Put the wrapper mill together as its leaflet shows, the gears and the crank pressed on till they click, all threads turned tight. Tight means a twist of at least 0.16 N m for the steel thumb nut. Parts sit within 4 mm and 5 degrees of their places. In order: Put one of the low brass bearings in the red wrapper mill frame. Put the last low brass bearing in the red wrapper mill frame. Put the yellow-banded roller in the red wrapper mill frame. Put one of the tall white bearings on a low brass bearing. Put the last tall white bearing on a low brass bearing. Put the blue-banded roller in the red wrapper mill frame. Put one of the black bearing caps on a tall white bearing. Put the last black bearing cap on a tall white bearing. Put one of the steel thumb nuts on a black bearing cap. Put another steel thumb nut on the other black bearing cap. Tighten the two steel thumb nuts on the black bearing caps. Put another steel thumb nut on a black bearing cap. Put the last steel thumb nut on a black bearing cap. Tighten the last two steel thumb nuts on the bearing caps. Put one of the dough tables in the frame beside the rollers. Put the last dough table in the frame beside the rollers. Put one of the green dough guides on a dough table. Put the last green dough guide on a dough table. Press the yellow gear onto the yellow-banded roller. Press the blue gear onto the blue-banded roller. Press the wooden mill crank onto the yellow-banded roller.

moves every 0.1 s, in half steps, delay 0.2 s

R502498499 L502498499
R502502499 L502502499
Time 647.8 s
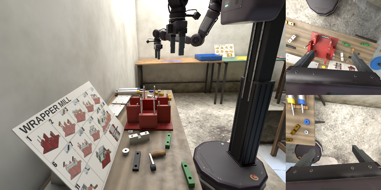C520 R537548618500600500489500599110e612510569 L542521428500600500511500401110e599426388

R502510499e496508501 L504510499e495512505
R502520499e496522501 L504522499e497524503
R502530499e497532503 L502530499e497536503
R502538499e497536503 L502538499e495542503
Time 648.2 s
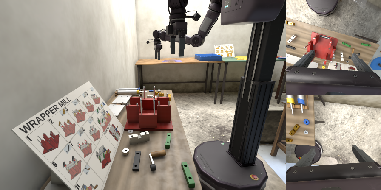C520 R537552618500600500489500599110e612512569 L542525428500600500511500401110e599429388

R502546499e498538501 L502548499e495546505
R502546499e498540500 L502548499e495544505
R502544499e498540501 L502544499e495544505
R502540499e498540501 L502540500e495544503
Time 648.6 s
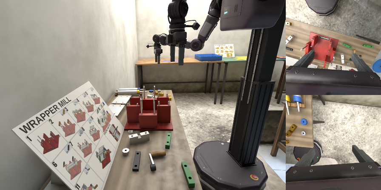C520 R537562618500600500489500599110e612521569 L542535428500600500511500401110e599438388

R502538499e496540501 L502538499e497542503
R502538499e496540501 L502538499e497542503
R502540499e498540501 L502540499e497544503
R502540499e498538501 L502542499e495544503
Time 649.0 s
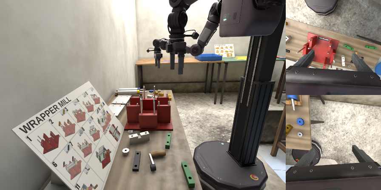C520 R537571617500600500489500599110e612530569 L542545428500600500511500401110e599448388

R502536500e495536503 L502538499e497540503
R502536500e495538503 L502538499e497540503
R502538499e498540501 L504538501e497542503
R502538499e498540501 L504538501e497542503
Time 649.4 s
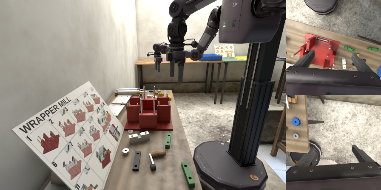C520 R537579618500600500489500599110e612539569 L542553428500600500511500401110e599457388

R502538499e498538501 L502540499e497542503
R502538499e498538501 L502540499e495542503
R502538499e498538501 L502540499e495542505
R502536499e496538501 L502536499e497540503
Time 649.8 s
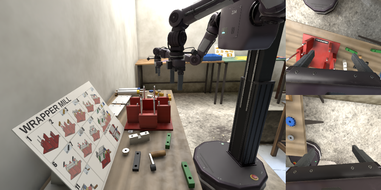C520 R537588618500600500489500599110e612548569 L542562428500600500511500401110e599466388

R502534499e496538501 L502534499e497540503
R502530499e495538503 L502530499e497536503
R502520499e495530503 L502522499e499528504
R502508500e495514503 L502510500e497516503
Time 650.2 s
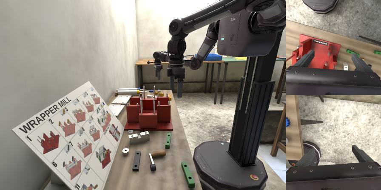C520 R537597617500600500489500599110e612557569 L542571428500600500511500401110e599474388

hold
hold
hold
hold
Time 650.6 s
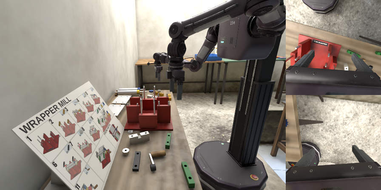C520 R537598618500600500489500599110e612559569 L542571428500600500511500401110e599476388

L502500499
R500500498
R497496497502496500500
R490492498503490503500
R485488496507486504500
R477484494509480504500
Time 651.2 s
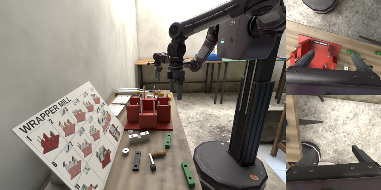C520 R536597617500600501487499599110e612559569 L542571428500600500511500401110e599476388

R467478492511472505500
R460472488513466505500
R455468482517462506500
R448466476518456509500
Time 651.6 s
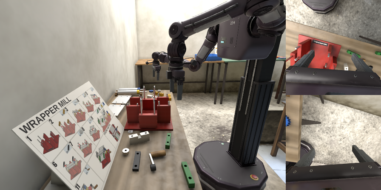C520 R528593615495599509466490593110e610558570 L542571428500600500511500401110e599476388

R443462471520450509500
R439456464523444508500
R435454454525438506500
R434452444527432507500
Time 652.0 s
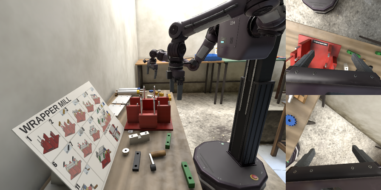C520 R516585609483596521435473571110e608557571 L542571428500600500511500401110e599476388

R435452432529428507500
R440454421531424506500e477484511
R445456407534418505500e474480512
R452460397536412503500e478480513
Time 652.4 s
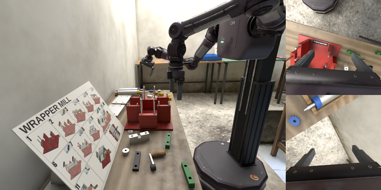C520 R501575594465589528411459519110e604554573 L542571428500600500511500401110e599476388

R463468387537408501500e479478517
R476478384537410501500e481476524
R491492392534418503500e489476534
R506510404529426501500e497476543
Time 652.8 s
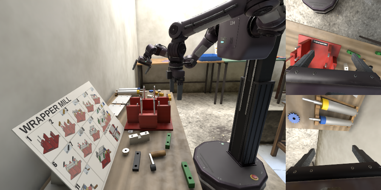C520 R492568573448582524419462455110e600550577 L542571428500600500511500401110e599476388

R522528413521430499500e504472550
R539546419513434497500e510468558
R548552428499444496500e512466559
R542540441485458496500e513466553
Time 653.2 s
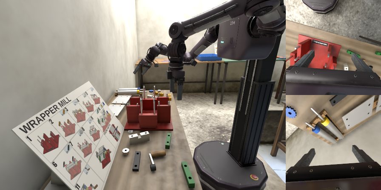C520 R496574550438579505463477410110e601544588 L542571428500600500511500401110e599476388

R527516451469472498500e513466545
R515494458460480502500e514468541
R510476461455484505500e515468539
R512462462451486504500e513466538
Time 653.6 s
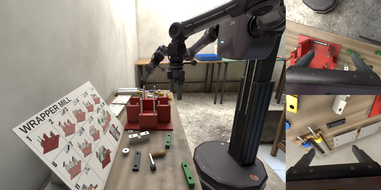C520 R502579539441578479484464408110e605537599 L542571428500600500511500401110e599476388

R519448451449484499500e504462532
R532438424447486488500e486456521
R543442406457492474500e466456506
R546456409472498466500e453462490
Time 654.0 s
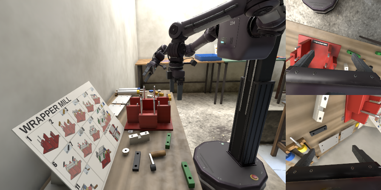C520 R506571529446565446494433426110e606528607 L542571428500600500511500401110e599476388

R548466419481502462500e450462485
R550474434488504460500e452458486
R550480449494506459500e455456484
R549486461498510460500e460452486
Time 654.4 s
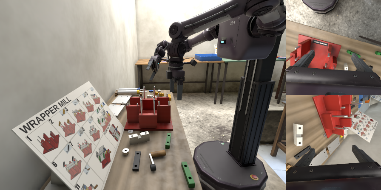C520 R517562508465565433472424441110e597519605 L542571428500600500511500401110e599476388

R550490474502512461500e464450487
R547492487508516461500e468446488
R544496499510520461500e474446489
R539498508511522464500e476446488
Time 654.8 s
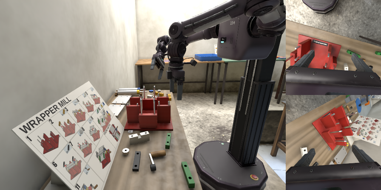C520 R526560502478573435448435444110e590507603 L542571428500600500511500401110e599476388

R536500520515524467500e480446489
R532500527518528470500e488444491
R530500535518532471500e488446491
R524498541519534474500e494446492
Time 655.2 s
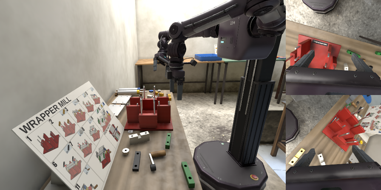C520 R535560506489585448421461452110e587495602 L542571428500600500511500401110e599476388

R521498547519534474500e496444493
R520498551521536476500e497454489
R516492552520538480500e501452494
R517492554519540484500e505454495
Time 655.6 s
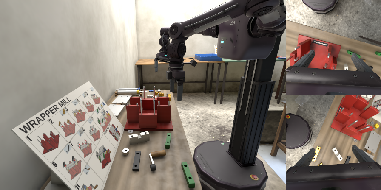C520 R540560516495593463405483472110e587483601 L542571428500600500511500401110e599476388

R515490555518538486500e507456496
R515490555518538486500e507462496
R511490552518538488500e508462494
R512488551517536492500e510462494
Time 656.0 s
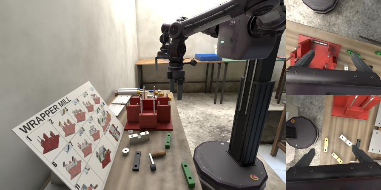C520 R543558528497597477400497501110e589474602 L542571428500600500511500401110e599476388

R512486549514534493500e510466494
R511486546512532493500e510470494
R510488542512530495500e508474494
R509488537511528497500e507476496
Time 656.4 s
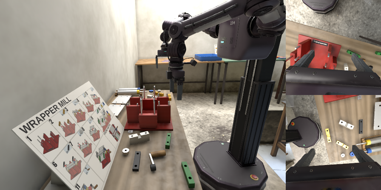C520 R544556538498599488403501525110e593466602 L542571428500600500511500401110e599476388

R509488535509526496500e507478496
R510490532507524498500e509482496
R510490525507520498500e505486495
R507492520507516498500e501488494
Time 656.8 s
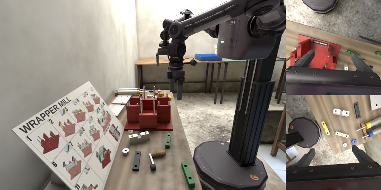C520 R546553546499600495411501545110e596462602 L542571428500600500511500401110e599476388

R504492516504512499500e500490494
R505494512504508499500e501492496
R504496507502504500500e499496496
R503498503500502500500
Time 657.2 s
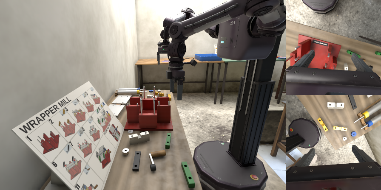C520 R547552551500600500417500556110e597460602 L542571428500600500511500401110e599476388

hold
hold
hold
hold
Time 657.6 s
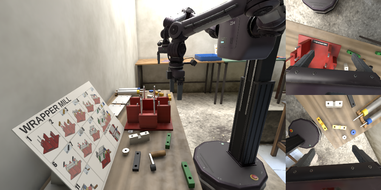C520 R547552551500600500417500556110e598460602 L542571428500600500511500401110e599476388

hold
R504498499
hold
R504498499
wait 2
L511504515500510500500
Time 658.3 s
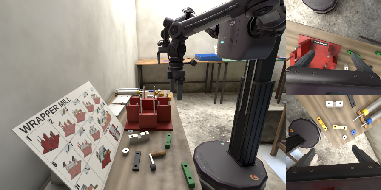C520 R548551551500600500417500556110e598460602 L542571428500600500511500401110e599476388

L518512534500522500500
L527518555500536500500
L535524573500548500500
L543530590500556500500e467504539
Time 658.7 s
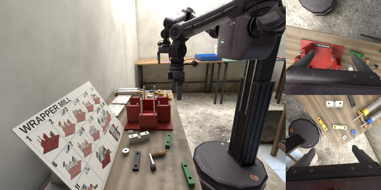C520 R548551551500600500417500556110e598460602 L546574437500600500490500401110e597477390

L549536599500564500500e463504548
L550536602502568500500e460508558
L550536602502568500500e460508566
L550536602502566500500
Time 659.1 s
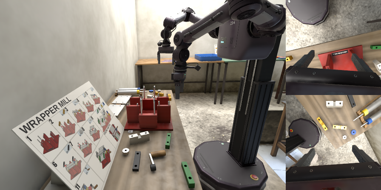C520 R547552551500600500417500556110e598460602 L556583459500600500443500418110e590478400

L550536602500566500500
L550534602500566500500
L549534599502564500500
L544530588502558500500e480514586
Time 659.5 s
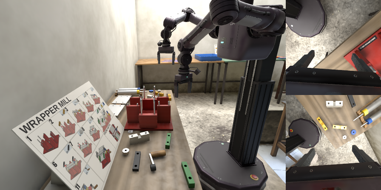C520 R547551551500600500417500556110e598460602 L566590479500600500413500451110e581481418

L535524571502548500500
L526518550502534500500
L517512529500520500500
L509504513500510500500
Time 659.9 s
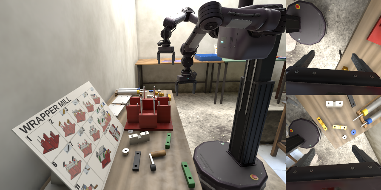C520 R548552551500600500417500556110e597459602 L573596496501600500401501486110e578484434

hold
hold
hold
hold
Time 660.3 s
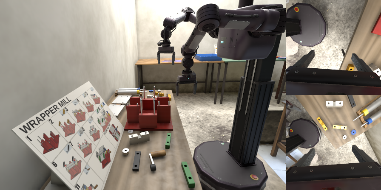C520 R547552551500600500417500556110e597459602 L574597498501600500400501490110e578485437

L503498497
hold
L503498497
L502498499
hold
L502498499
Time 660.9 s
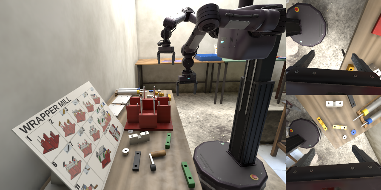C520 R547552551500600500417500556110e597459602 L575596497501600500400501490110e578485436

B503499497
B511494488
B522488477
L497502503500500500500 B531483467
B536480462
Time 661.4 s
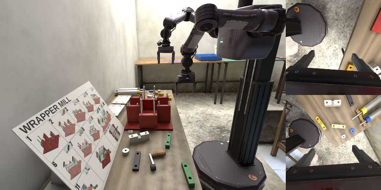C520 R544551559500600500420500560110e596459606 L569596504500600501400500495110e571485441

B537479461
B534480464
B527485471
B516491482
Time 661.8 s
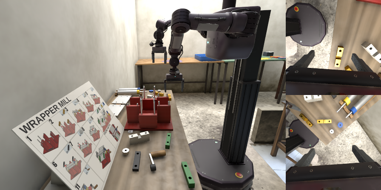C520 R535552579501600499427501568110e593459621 L554597522501600500400501505110e549485460

hold
hold
hold
hold
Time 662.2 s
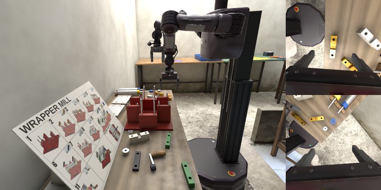C520 R535551584500600500429500570110e593459625 L552596526500600500400500509110e543485465

hold
hold
hold
hold
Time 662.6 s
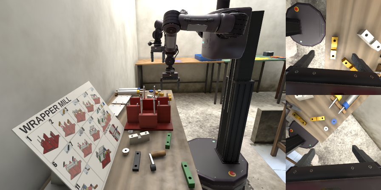C520 R534552584500600499429501570110e593459625 L551596527501600500400501508110e544485466

L503510495500500502460
L501524496500500502460
L500526498500500500460
R500500500 L500520500
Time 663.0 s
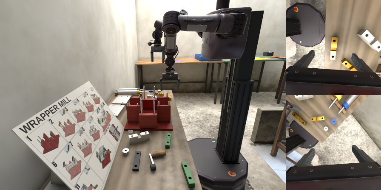C520 R534551584500600500429500570110e593459625 L551599526500600500400500508110e543487466

L500512498502500500460
L500502498502500500460
L503498497500500500472
hold
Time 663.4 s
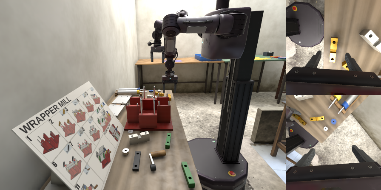C520 R534552584500600500429500570110e593459625 L551602526500600500400500509056e543489466

hold
hold
L500514500
L500530502500500502500
L502538500
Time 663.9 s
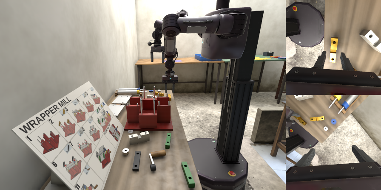C520 R534552584500600500429500570110e593459625 L551603526500600500400500508042e543490467

L502538500
L502532499
L501522496
L501512496
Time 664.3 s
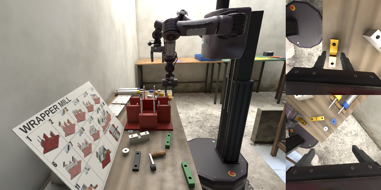C520 R534552584500600500429500570110e593459625 L551611527500600500400500509042e544495470

Le501498504
hold
L502498500500500500467
hold
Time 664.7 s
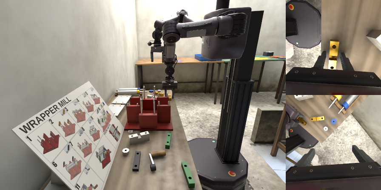C520 R534552584500600500429500570110e593460625 L551613527499600500400499509042e544496470

hold
hold
hold
hold
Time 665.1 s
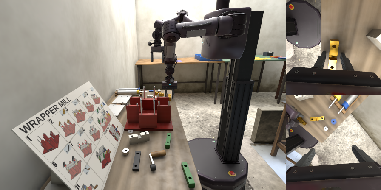C520 R534552584500600500429500570110e593460625 L551613527500600500400500509031e544496470

hold
hold
R502512486500500500495 L500478498
R501530471 L499458496500502500500
R501548457e458526487 L491448485500510500500
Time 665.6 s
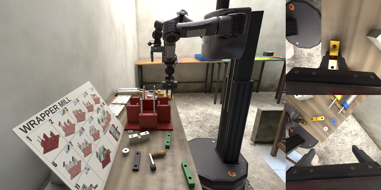C520 R534552584500600500429500571110e592460625 L551613527500600500400500509022e544495470

R500562444e445538482 L481446470500522500500
R498574437e438548476 L467444452500538500500
R497578431e434548467 L456442437500550500500
R498580429 L450436431500558500500
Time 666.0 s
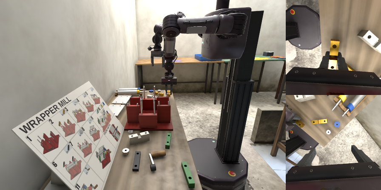C520 R534564574501600500429501570105e581467621 L548602523500600500402500521022e543484463

R498580429 L447432426500562500500e515426440
R499580432 L449432425500562498500e520436437
R499578434 L447432424500562500500e518468420
R497572446 L447432426500562500500e519484418
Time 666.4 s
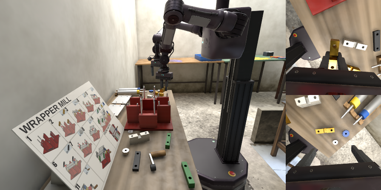C520 R532585557501600500429501570105e567477610 L534586505500600500425500566022e546469448

R497562462 L445434424500564500500e522490423
R501548482 L445434426500564500500e523490434
R503534497 L449438427500562500500e524490446
R504516501 L452450436500558502500e519496459
